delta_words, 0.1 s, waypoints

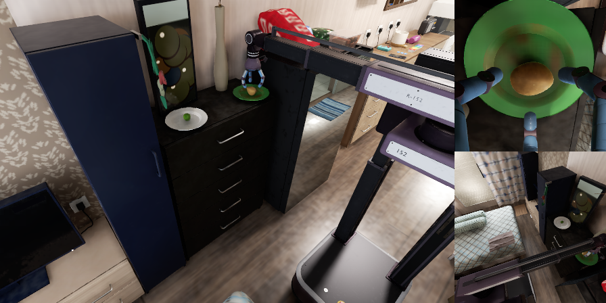R 134 618 1346, 0 100 0, 10 0 -100, 76, tips 0 -46 147, 40 23 147, -39 23 146. Camera 1719, 0 64 77, 100 1 0

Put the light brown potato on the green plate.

R up 28 open 1t500500500i500500500m500500500
